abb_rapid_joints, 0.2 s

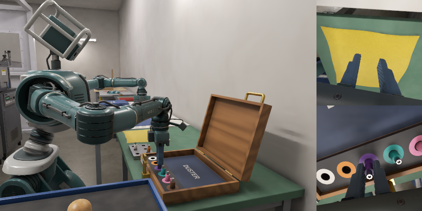R joints 80 55 -81 108 84 -92 52, 442 -246 62, 0 0 -100, 0 -100 0, 15. L joints 102 75 -101 93 108 -87 104, 435 398 113, -2 -25 -97, 100 -6 -1, 30. Torso joints 340. Base. Camera 307 -991 387, 17 97 -15, 99 -17 1
T_ROB_R: MoveAbsJ [79.6,54.8,-81.5,107.7,84.1,-91.8,52.4], vmax, fine, tool0;
T_ROB_R: g_MoveTo 14.7;
T_ROB_L: MoveAbsJ [102.1,74.9,-101.2,93.0,107.6,-87.2,104.0], vmax, fine, tool0;
T_ROB_L: g_MoveTo 30.3;
Set_torso [339.5];
Set_base [0.0,0.0,0.0];

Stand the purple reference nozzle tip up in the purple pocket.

T_ROB_R: MoveAbsJ [78.3,54.7,-82.0,107.5,82.9,-90.5,52.4], vmax, fine, tool0;
T_ROB_R: g_MoveTo 4.9;
